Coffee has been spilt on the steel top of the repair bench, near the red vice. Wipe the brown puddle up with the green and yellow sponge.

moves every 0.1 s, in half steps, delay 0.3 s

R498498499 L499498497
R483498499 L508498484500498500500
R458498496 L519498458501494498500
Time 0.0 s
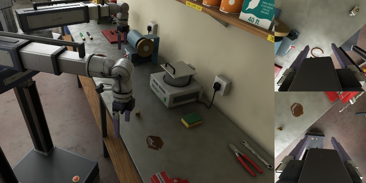C536 R493646389500600500464500407080e468583395 L481646574500600500464500407080e460583560

R428498493 L532498431501490498500
R406498494 L542498409499486497500
R401498494 L550498397500482496500
R412498494 L551498396500482496500
R436498495 L549498395500484496500
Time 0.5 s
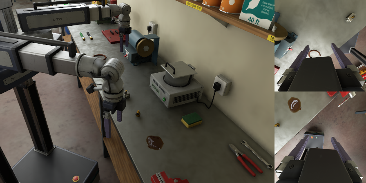C536 R483646389500600500464500407080e461583395 L486646564501600500469501405080e463583553

R460498497 L551498396499484497500
R481498498 L553498397499484497500
R492498498 L553498397500484496500
R498498499 L553498395498482495500
L553498397498482495500
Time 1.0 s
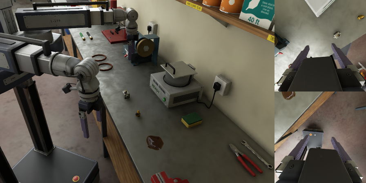C536 R465646388500600500464500407080e442583395 L498646538503600501484502401080e471583532

L554498397499484497500
L554498397499484497500
L556498398500484496500
L558498399498484495500
L559498402497484496500
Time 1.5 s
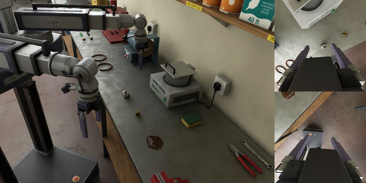C536 R465646388500600500464500407080e441583395 L512646511506600502499502400080e482583510

L563498403499482497500
L570498407500482496500
L574498411500484496500
L582498419500484496500
L588498429499484497500
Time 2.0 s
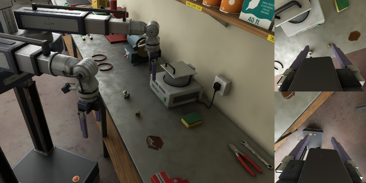C536 R465646388500600500464500407080e441583395 L528646485509600504515502401080e496583489

L598498442497484496500
L605498454500484496500
L609496465500484496500
L610496476500484496500
L606496485500484496500
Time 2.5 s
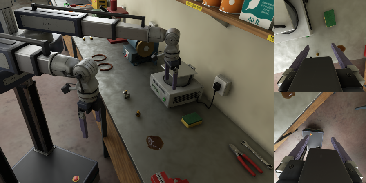C536 R465646388500600500464500407080e441583395 L551646467511599505529501404080e516583471

L593496490500486496500
L568496492499490497500
L542496495499494497500
L519496498
L504496500500498500500
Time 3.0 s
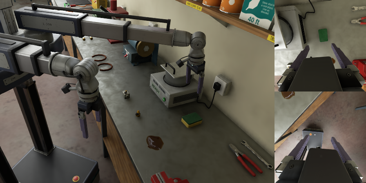C536 R465646388500600500464500407080e441583395 L577645462513599507542500409080e542583463

hold
L498498499500500500500
hold
hold
hold
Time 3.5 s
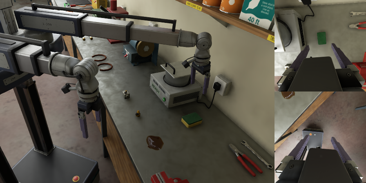C536 R465646388500600500464500407080e441583395 L581645461513599507544500410080e548583463

hold
hold
R498500499 L497498501
R498506499 L497504501
R498516499e500518500 L497516501e498518499
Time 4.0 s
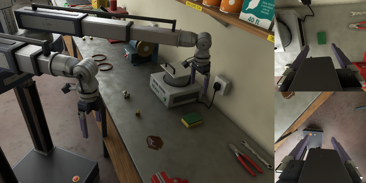C536 R465646388500600500464500407080e441583395 L581645461514599507544500410080e548583463

R499530502e500532500 L500530500e500532500
R499542502e500542500 L500542500e500542500
R500554500e500546500 L498552499e502546501
R498560499e500548500 L498560499e504548502
R498560499e500546500 L498558499e504546502
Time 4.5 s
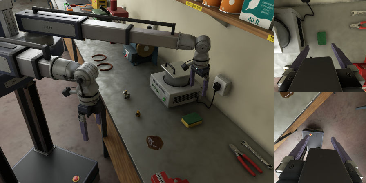C536 R465650388500600500464500407080e441587395 L581650461514599507544500410080e548587463

R497558501e500546500 L499556502e502546501
R500558500e500546500 L497556501e500546500
R500558500e500546500 L498556499e500546500
R498558499e500546500 L498558499e500546500
R497556501e498546499 L500556500e500546500
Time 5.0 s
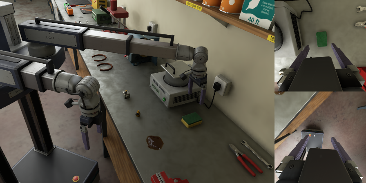C536 R465663388500600500464500407080e441599395 L581663461513599506544500410080e548599463

R497560501e500546500 L499558502e500546500
R500558500e500546500 L498556499e500546500
R500558500e500546500 L498556499e500546500
R498556499e500546500 L498556499e500546500
R497552501e500546500 L499550502e498546499
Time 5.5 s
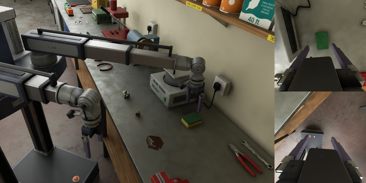C536 R465676388500600500464500407080e441612395 L581675461513599506544500410080e548612463

R498540499e500542500 L499540502e496542498
R500524500e500526500 L498522499e496526498
L498506499
hold
hold
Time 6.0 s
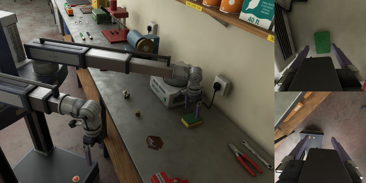C536 R465687388500600500464500407080e441624395 L581687461513599507544500410080e548624463

hold
L505498494
L510498489500498500500
L510498489
L504498495
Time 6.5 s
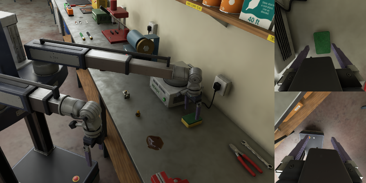C536 R465688388500600500464500407080e441625395 L581687461514599507544500410080e548625463

hold
hold
hold
R497508501e500510500 L500508500e498510499
R497526501e500528500 L500524500e498528499
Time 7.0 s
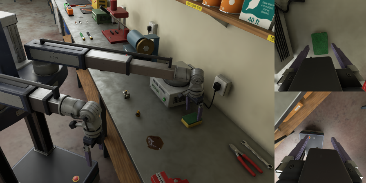C536 R465688388500600500464500407080e441625395 L582687459513599507545500411080e550625461

R500542500e500542500 L498540499e500542500
R500546500e500548500 L498546499e498548499
R500540500e500542500 L498540499e498542499
R497524501e500526500 L500524500e500526500
hold
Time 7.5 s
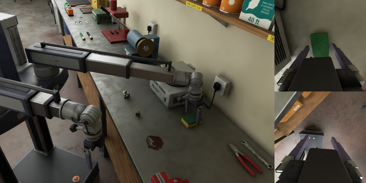C536 R465694388500600500464500407080e441630395 L582693459513599507545500411080e550630461

hold
hold
R500498500
hold
L497498501500500500468
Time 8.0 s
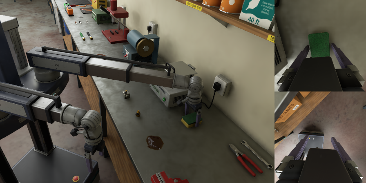C536 R465698388500600500464500407080e441635395 L582698459513599507545500411080e550635461

hold
hold
hold
hold
hold
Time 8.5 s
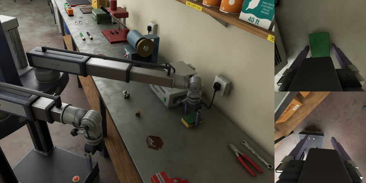C536 R465698388500600500464500407080e441635395 L582698459513599507545500411080e550635461

hold
hold
L500498500
hold
hold
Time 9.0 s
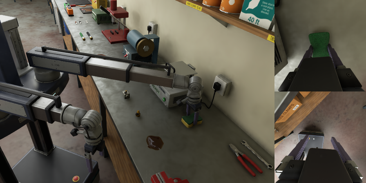C536 R465698388500600500464500407080e441635395 L582697459513599507545500411049e550635461

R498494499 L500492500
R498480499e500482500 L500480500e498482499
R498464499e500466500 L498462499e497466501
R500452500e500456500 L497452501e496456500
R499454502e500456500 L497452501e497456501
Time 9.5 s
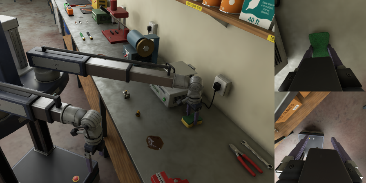C536 R465698388500600500464500407080e441635395 L583697459513599507545500411049e550635461

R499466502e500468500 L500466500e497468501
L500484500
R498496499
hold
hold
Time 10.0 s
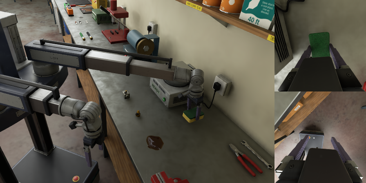C536 R465688388500600500464500407080e441626395 L582687459513599507545500411061e550626461

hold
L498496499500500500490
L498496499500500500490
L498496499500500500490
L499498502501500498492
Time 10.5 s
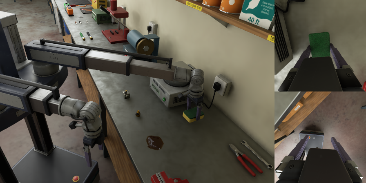C536 R465688388500600500464500407080e441626395 L582688459513599507545500411064e550626461

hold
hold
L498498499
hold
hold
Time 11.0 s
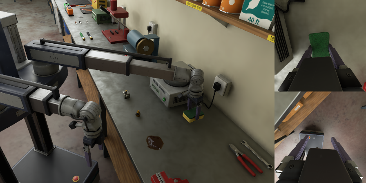C536 R465688388500600500464500407080e441625395 L582687459514599507545500411052e549625461

hold
L477498493
L450498483
L423498475
L411498469
